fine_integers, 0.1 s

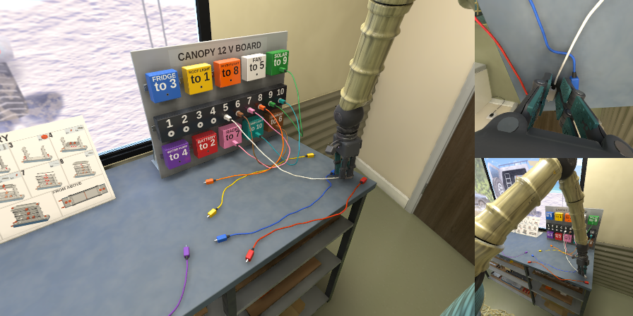R 539 -609 887, -8 -13 -99, 86 -50 0, 19. Camera 230 162 1439, 64 -54 -55, -66 -75 -3
53855,-60861,88697,26491,15256,-2029,1914

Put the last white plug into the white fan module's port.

53816,-60844,87283,26454,15123,-1966,1917
